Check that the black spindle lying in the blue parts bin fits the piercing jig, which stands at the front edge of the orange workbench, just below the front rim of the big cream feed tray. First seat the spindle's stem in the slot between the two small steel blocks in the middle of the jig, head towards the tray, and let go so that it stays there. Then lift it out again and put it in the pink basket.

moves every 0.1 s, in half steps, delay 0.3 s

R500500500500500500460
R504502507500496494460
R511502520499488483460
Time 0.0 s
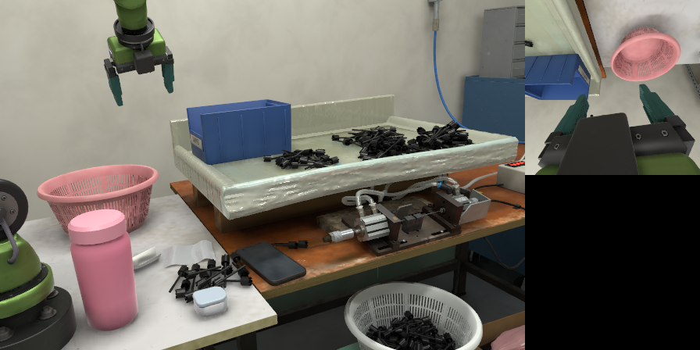C516 R437521479486580558410515458094e394471387

R520504537494476469460
R529508550492466456461
R535510560490460447500
R537508565489458445500
R536508569484454447500
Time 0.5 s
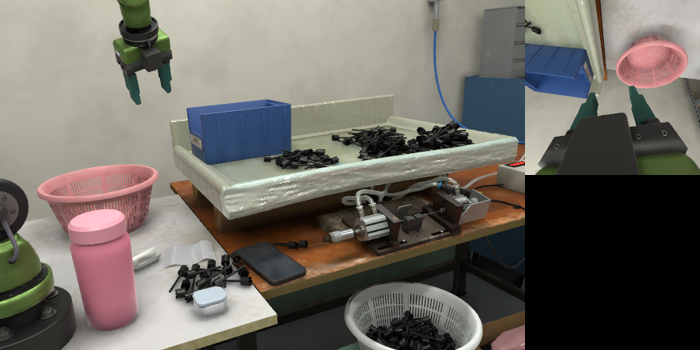C516 R440522485493584554420528446054e396470390

R539508567479454450500
R537508567476452453500
R537508567470450458500
R537508565467452461500
R537508565464450465500
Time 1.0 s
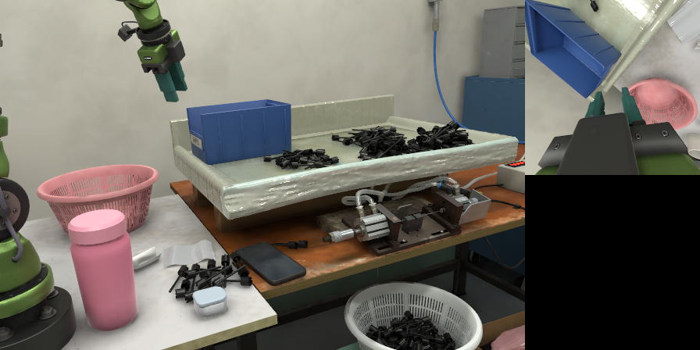C516 R450524503515590542470545416034e406472407

R536512564461452470500
R537516561462454474500
R534524549470464481500
R527532531482480489500
R516528517493490494500
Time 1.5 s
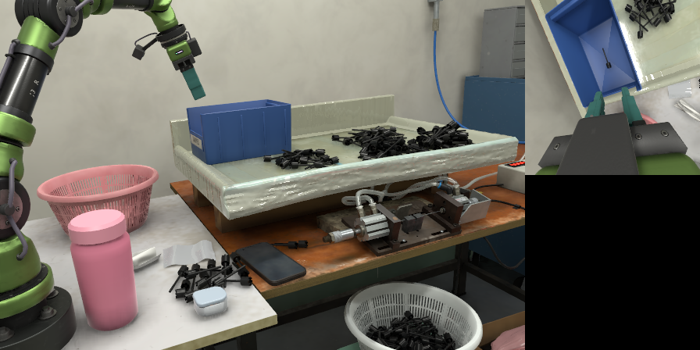C516 R460527521530593521524514404034e416483433

R508512507
hold
hold
hold
R500500500
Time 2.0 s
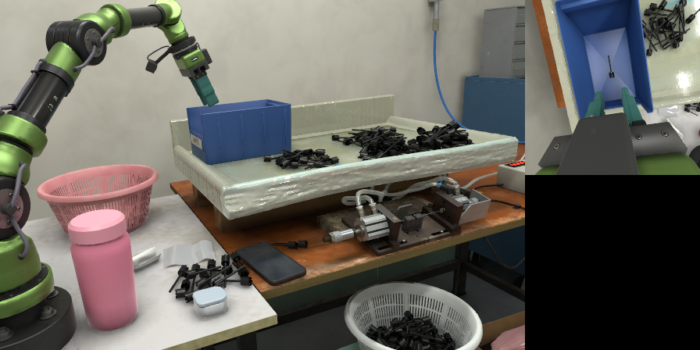C516 R465533527535593514539500408034e419495447

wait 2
R505516504
R512536510
R519560512
R525578514499500502500
R531586515
R532586513500500500500
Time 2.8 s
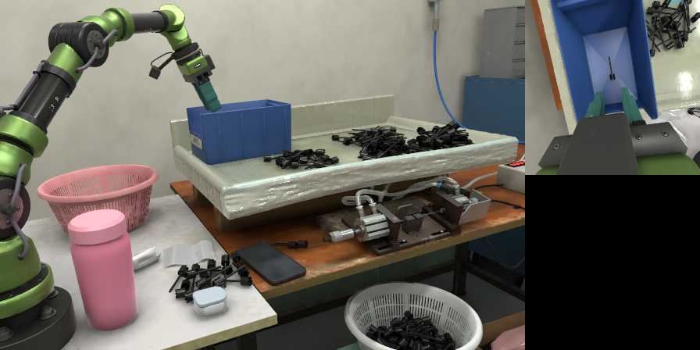C516 R467538528535593515538500408034e420496447

R526572512
R521556508
R515538506
R511526505
R506512502
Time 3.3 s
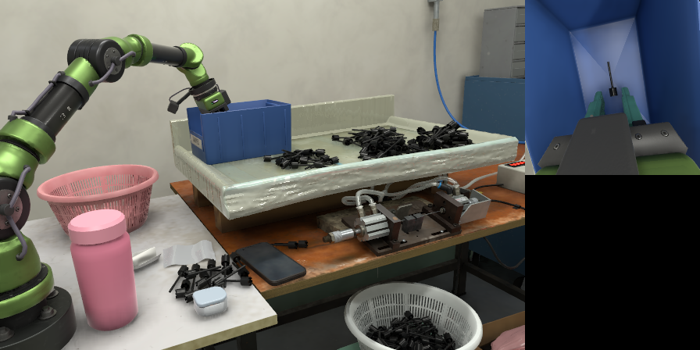C516 R475560531534593514538500408034e425503451

R502504501
hold
hold
hold
R500500500500500500466
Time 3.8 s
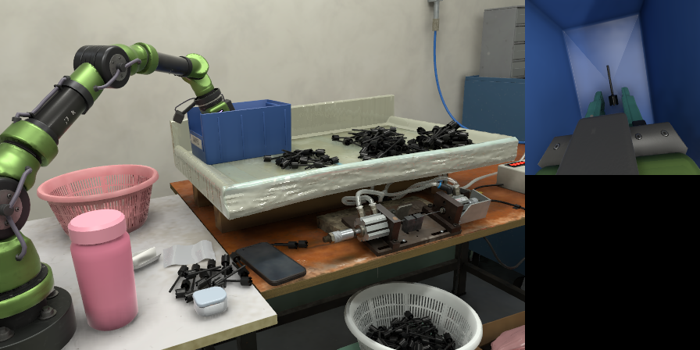C516 R476565532534593514538500408034e427505452

hold
hold
hold
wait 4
R496490499
R489472495
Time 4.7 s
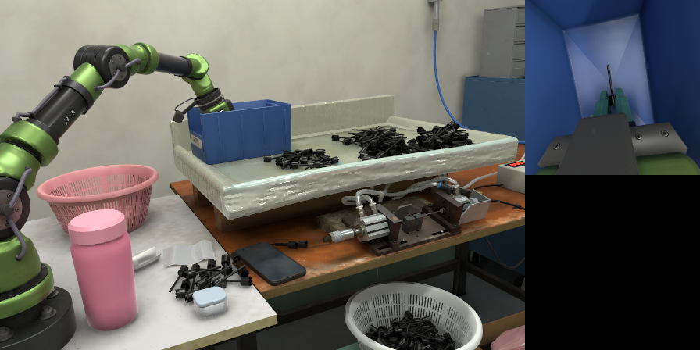C516 R476565532534593514538500408015e427505452

R479446492
R472424488
R467410486
R465404484
R472406473498502499500
R486414454500506500500
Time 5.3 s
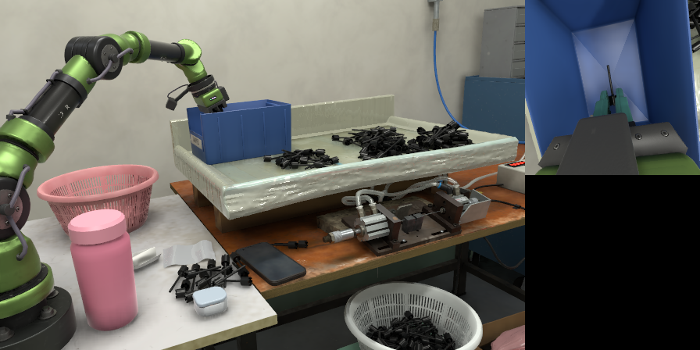C516 R472554530534593515538500408015e424500450

R506434435500510500500
R532464418498514499500
R545494409498516501500
R552514407500518500500
R550532413500518500500e505468441
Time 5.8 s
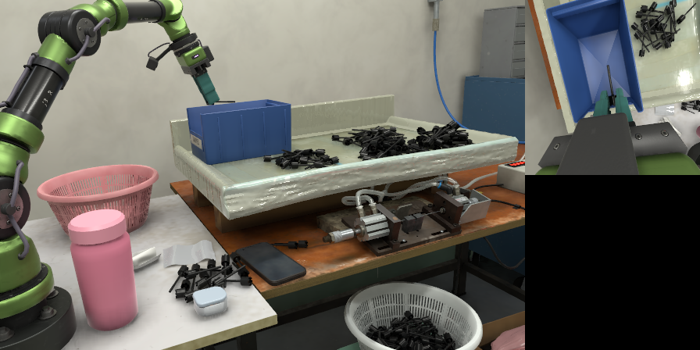C516 R468530520535593513535500406015e419490441

R547548418500518500500
R543562425500516500500
R538572432500516500500
R537576436498516499500
R534578439498516499500
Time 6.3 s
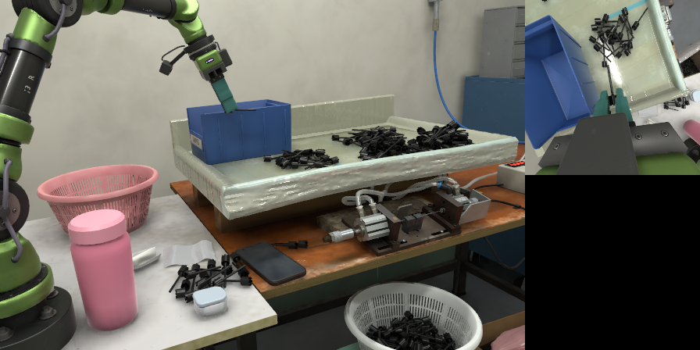C516 R481535496537593507519500402015e419480425

R527576451500512500500
R515572471500506500500
R506558487500502500500
R502538499
R500520500
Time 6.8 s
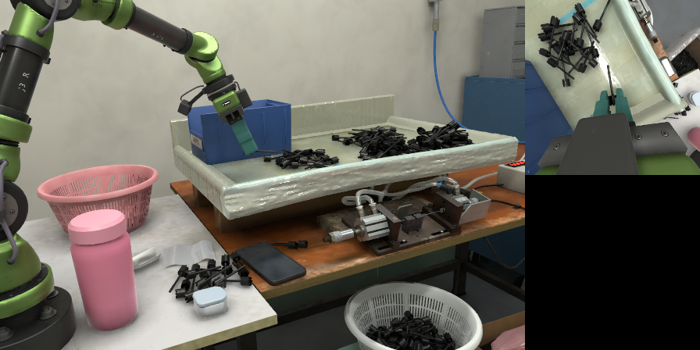C516 R490556479538593502505500400015e421479421

hold
hold
hold
R500500500500500500513
hold
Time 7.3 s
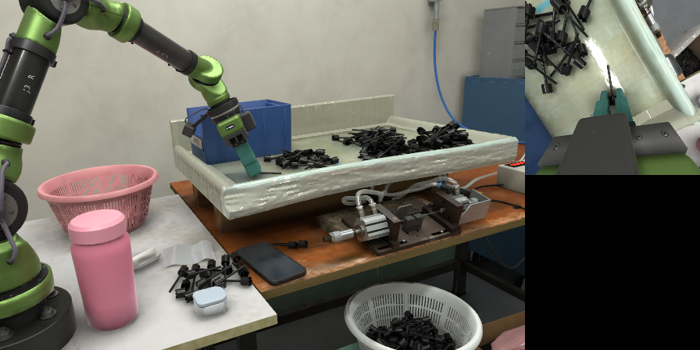C516 R491565477538593502504500400015e423480423

hold
hold
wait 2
R504500501501500504500
R510498501500500515500
R516498501498502522500
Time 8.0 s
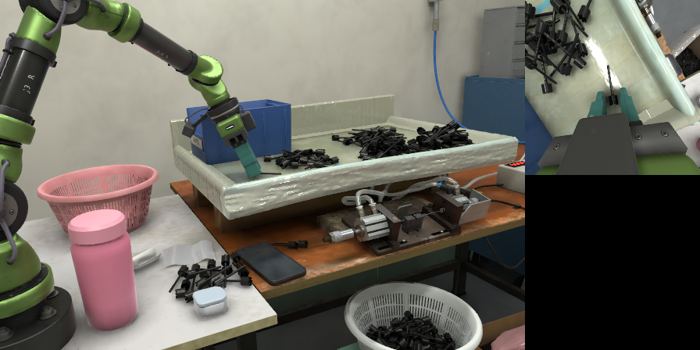C516 R491565477538593502504500400028e423480423

R520498502498502529500
R523500500499500531500
R527504501499500533500
R525506501499500531500
R523506500500500527500
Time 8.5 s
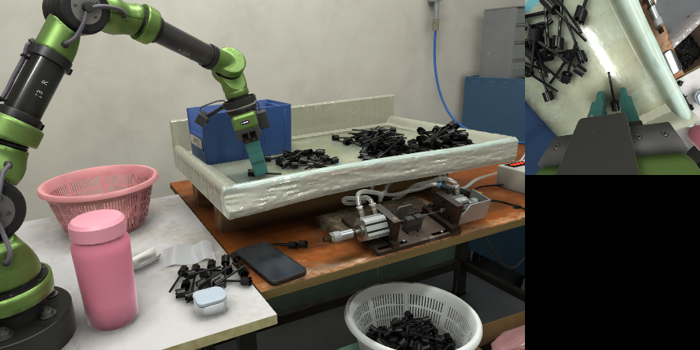C516 R495565478520598500503500400028e429484425

R516506503501500519500
R508510502
R502508501
hold
hold
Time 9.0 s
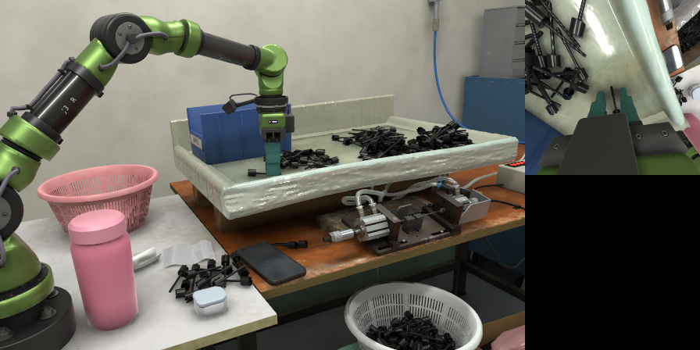C516 R500567478496600500504500400028e443495429

hold
hold
hold
R501502498500500500472
hold
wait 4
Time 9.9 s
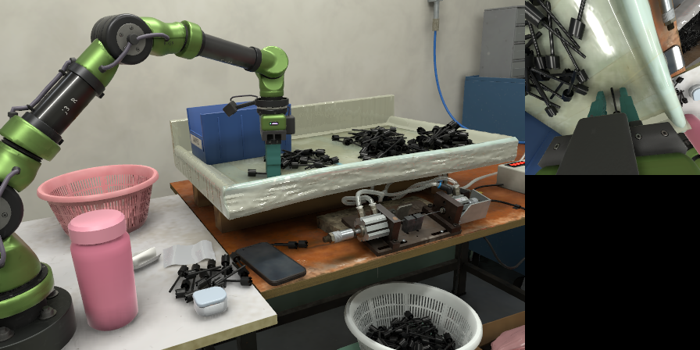C516 R500567478497600500504500400027e444495429

R499492502
R499472502500502500500
R506448502505508497500
R515428498509516496500
R526428497509520496500
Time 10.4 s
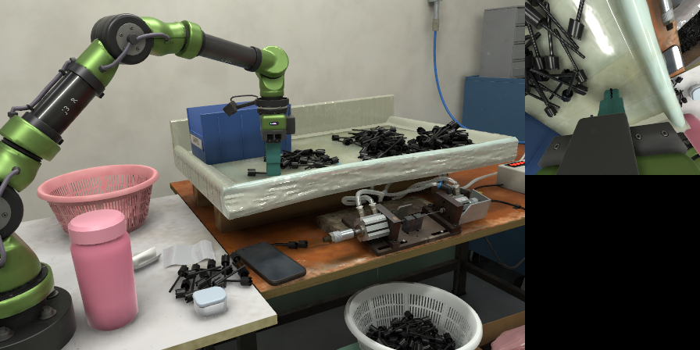C516 R500567478496600500503500400003e444495429

R532448497509518496500
R526472495507514498500
R513488498
hold
hold
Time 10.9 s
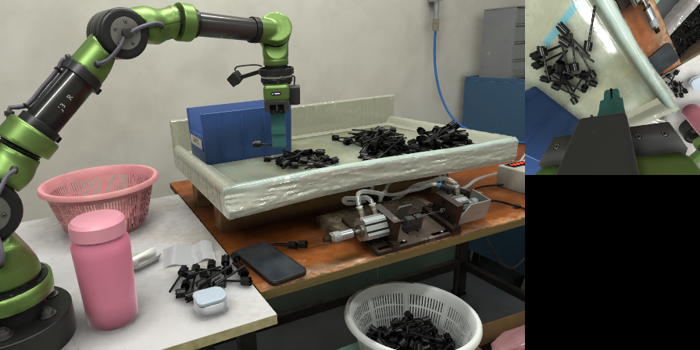C516 R505551478500600507490507401003e443493427

hold
R523500486507512496500
R548498470514526494500
R569494455519536493500
R581494449521540492500
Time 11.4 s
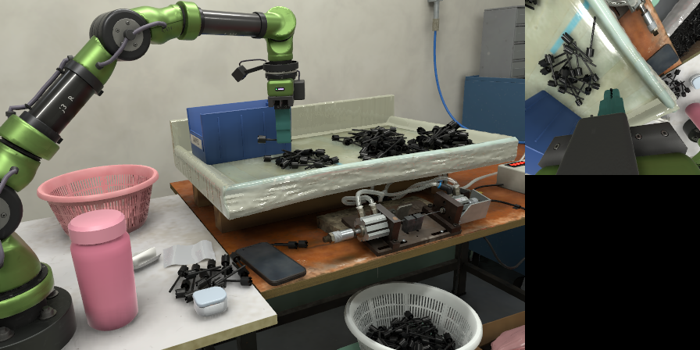C516 R507549477501600509486509401003e444494426

R589492445524544490500
R589494445524544488500
R589496445524544488500
R590502447524544490500e527514464
R591518453524544490500
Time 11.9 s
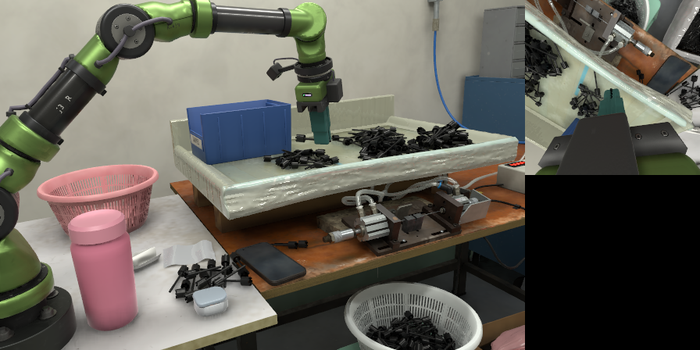C516 R528548464515596525454530416003e448493418

R590536463524544490500
R583560478524542490500
R576576489522538490500
R573584494519536491500
R571586500517534492500
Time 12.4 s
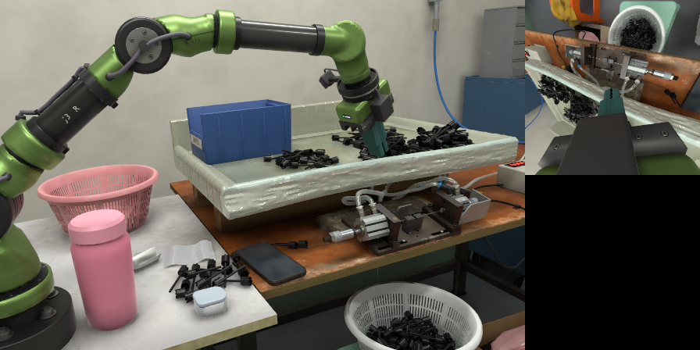C516 R555555451538585536428551454003e458501410

R564580508512526493500
R556570516510518495500
R540552520
R526534518502502499500
R513516512501500498500
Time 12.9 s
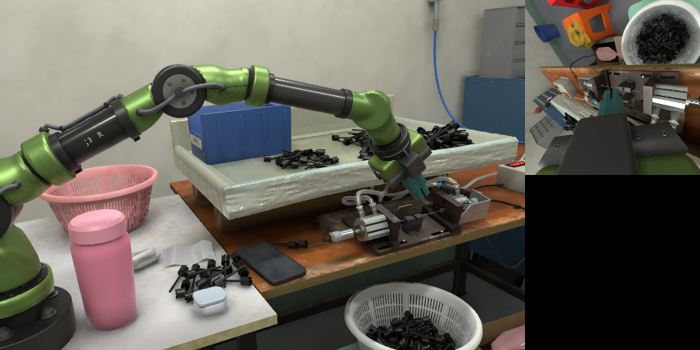C516 R573577451553578535422560483003e468519413

hold
hold
hold
hold
hold
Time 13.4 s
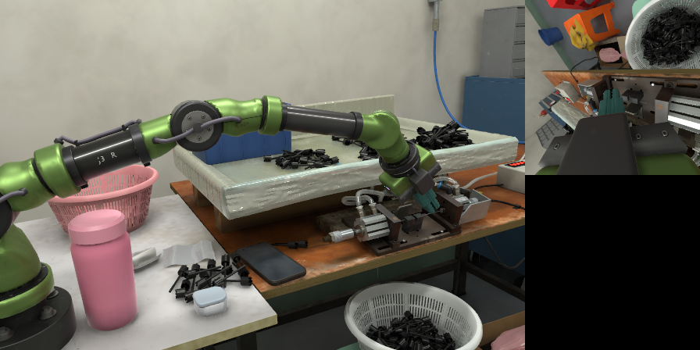C516 R577581453554576535423562485003e471528414

hold
R497508503499500502500
R494518505501500502500
R494526507501500502500
R496530507
R496530507
R496526505
R496522505
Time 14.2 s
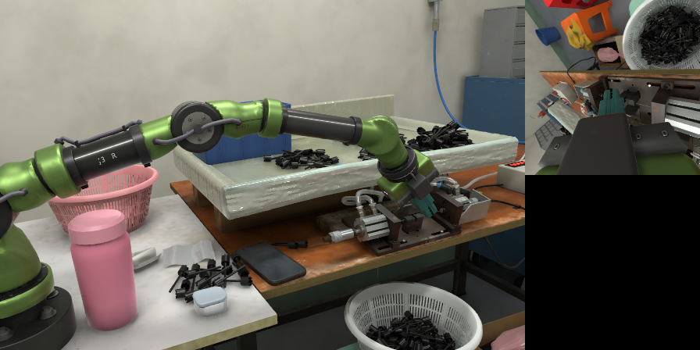C516 R576585454553577535422560485003e471528414

R498516506
R499510504
R499508502
R499508502
R499510502
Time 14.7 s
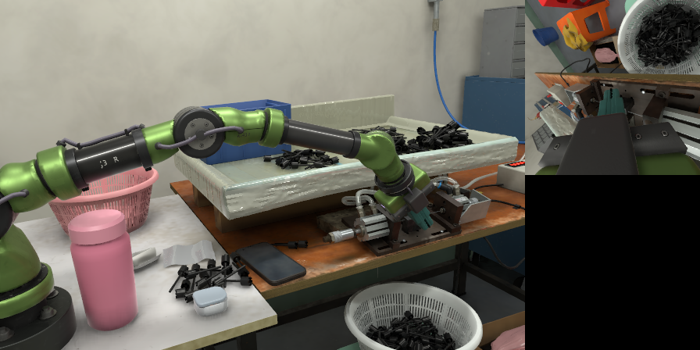C516 R575591456553577535422560485003e471531415

R500510500
R501506498
hold
hold
hold
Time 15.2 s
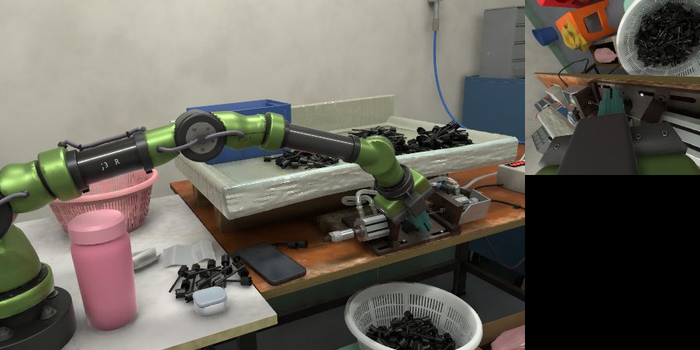C516 R575593456553577536422560485003e471532416

R500502500500500500517
hold
hold
hold
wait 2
R497492497
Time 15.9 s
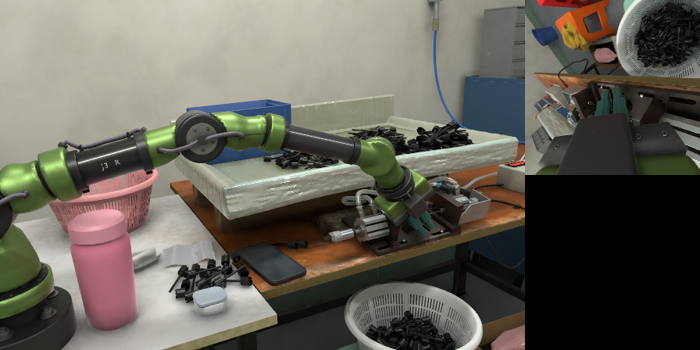C516 R575594456553577536422560485017e472532415

R492482493
R486472490
R485464485
R487464486
R491472489
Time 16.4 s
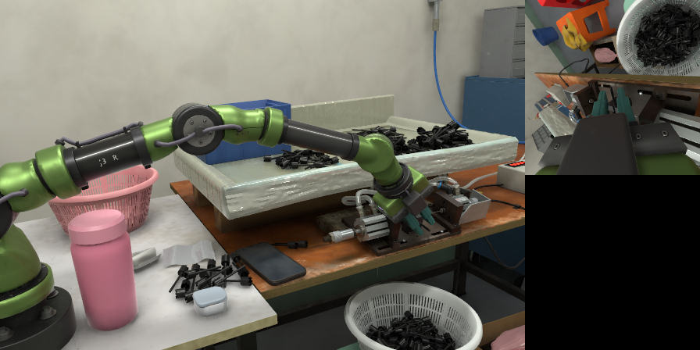C516 R574591455553577536422560485020e471529415

R495484494
R499494498
hold
hold
hold
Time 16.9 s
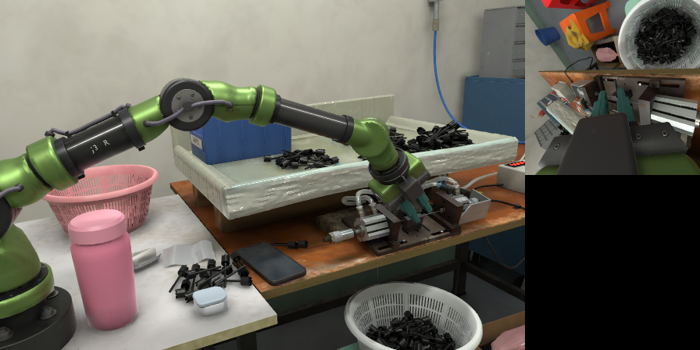C516 R571584453553577536422561485020e468519413

hold
R503512505
R507524512
R510532515500498500500
R512532516
R513528514
R512520510
R507510506
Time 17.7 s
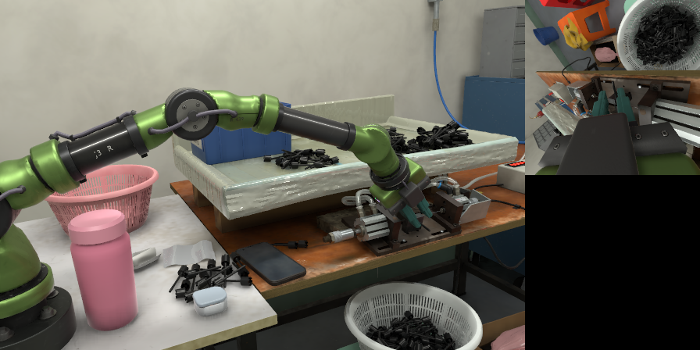C516 R573588455552577536422560485020e470524414

hold
R500500500
hold
R500500500500500500480
hold
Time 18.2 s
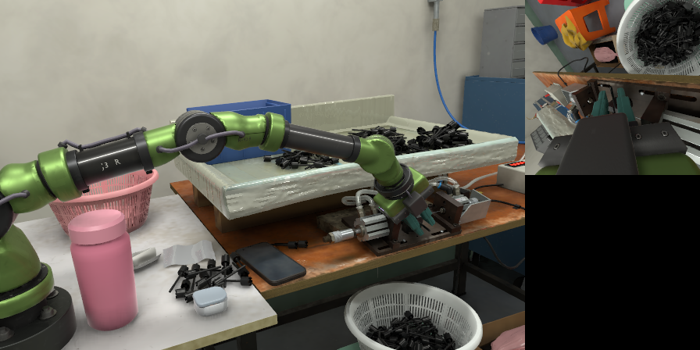C516 R575593457552577536422560484020e471532416

hold
hold
hold
hold
R501498498
R501486496
